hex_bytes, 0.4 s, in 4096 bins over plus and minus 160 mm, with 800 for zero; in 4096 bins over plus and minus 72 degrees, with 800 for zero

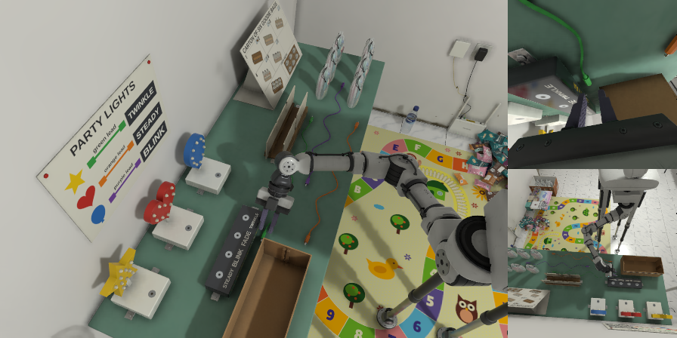R 44 1053 541, -26 76 -59, 92 1 -40, 22. Base. Camera 1105, 0 80 59, 100 0 0

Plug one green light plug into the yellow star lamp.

8297DE8717D68007D5CBB800800800
